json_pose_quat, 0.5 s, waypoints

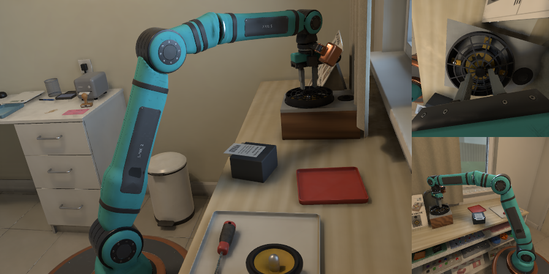R 602 600 179, 0 -1 -100, 87 50 0, 36. Camera 740 -870 641, -33 86 -39, 94 30 -13
{"arm": {"position": [0.602, 0.600, 0.179], "rotation": [0.001, 0.500, 0.866, -0.002], "gripper": 0.036}}

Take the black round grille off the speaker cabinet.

{"arm": {"position": [0.602, 0.600, 0.161], "rotation": [0.002, 0.500, 0.866, -0.002]}}
